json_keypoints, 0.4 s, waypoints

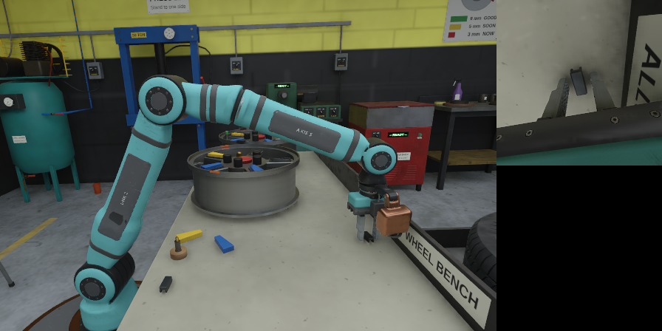R 397 -718 14, 0 0 -100, 59 -81 0, 33. Base. Camera -382 -809 435, 82 49 -28, 51 -86 -3
{"arm": {"points": [396.7, -718.1, 134.2, 381.0, -696.5, 14.2, 412.5, -739.5, 14.2]}, "base": [0.0, 0.0, 0.000]}

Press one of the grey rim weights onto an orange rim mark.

{"arm": {"points": [397.1, -717.3, 134.7, 391.2, -709.1, 14.7, 403.2, -725.5, 14.7]}}
